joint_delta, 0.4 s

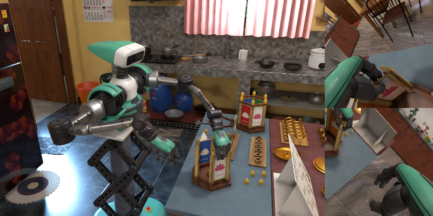R joints 101 104 -88 122 92 -63 3, 397 -401 331, 0 0 -100, 96 26 0, 34, tips 15 22 124, 24 71 125, 6 71 125, -10 40 66, -21 39 60. L joints 91 12 -103 65 99 -37 -7, 581 -88 191, 1 -4 -100, -54 84 -4, 2, tips 16 -41 124, 22 -58 125, 5 -56 123, -10 -40 66, -22 -39 59. Torso joints 315. Base. Camera 713 -1379 1031, -29 87 -40, 95 31 -2

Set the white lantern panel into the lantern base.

R500500500500500500500501t500500500i500500500r500500500l501500499 L500500500500500500500508t500506500i500495500m500494500r500499500l500501500 B500500500
